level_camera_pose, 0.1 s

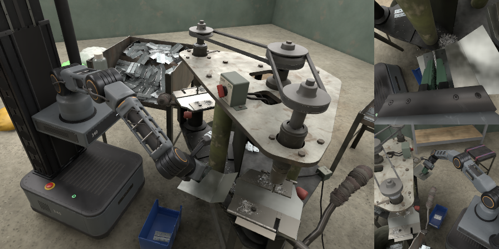R 64 633 623, 48 66 57, 76 0 -65, 5. Camera 1267, 2 59 81, 100 -3 0
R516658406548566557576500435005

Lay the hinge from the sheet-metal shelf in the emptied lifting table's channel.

R514653418549566557577499436000
